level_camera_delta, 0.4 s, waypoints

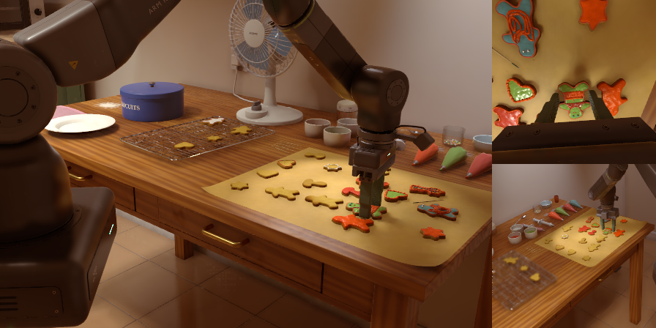R 239 414 934, 0 100 0, -51 0 -86, 53. Camera 428, 0 33 94, 100 -1 0

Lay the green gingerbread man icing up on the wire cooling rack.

R500500501500500500493
